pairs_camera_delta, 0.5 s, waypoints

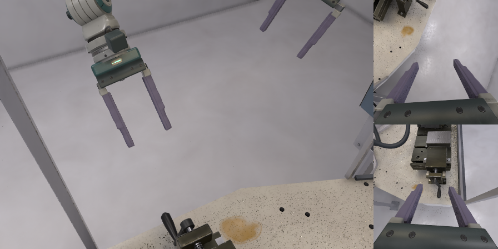R -68 12 606, 39 90 18, -89 42 -18, 59. L 194 -171 694, -42 66 62, -77 -62 14, 80. Camera 1621, -1 -66 -76

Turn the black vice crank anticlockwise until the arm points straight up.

R: position x=+1 y=+82 z=+93 rotation rx=-0.1 ry=+0.0 rz=+0.0 | L: position x=+1 y=+81 z=+94
